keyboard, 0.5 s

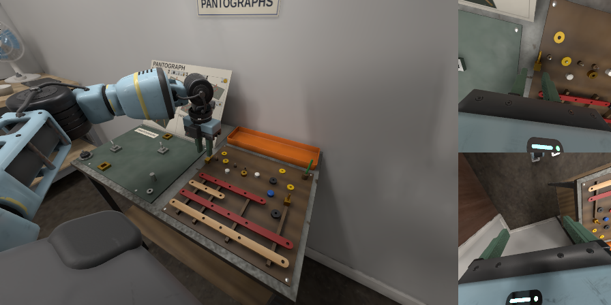R 301 186 5, 0 100 0, -83 0 56, 110. L -84 360 454, -1 100 -1, 86 0 -50, 30. Base. Head 34 39. Camera 414, 0 63 78, 100 0 0

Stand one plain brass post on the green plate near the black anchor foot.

L> d4 f5 w1
